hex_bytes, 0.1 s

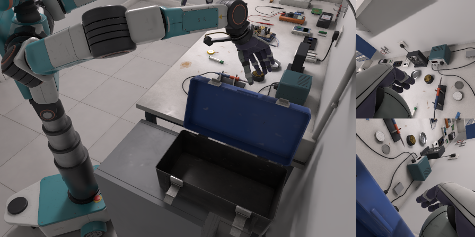R 242 477 687, 34 81 -48, 52 27 81, 93, tips 15 -10 122, 21 103 119, 4 105 123, -13 105 119, -28 102 98. L 71 393 997, 0 100 0, -96 0 -30, 93, tips 15 10 122, 21 -103 119, 4 -105 123, -13 -106 119, -28 -102 98. Camera 802, 0 69 72, 100 0 0

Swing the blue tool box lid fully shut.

7FE84985F800800800000800800800800800800800800800800800800800800800800800800800800800000800800800800800800800800800800800800800800800
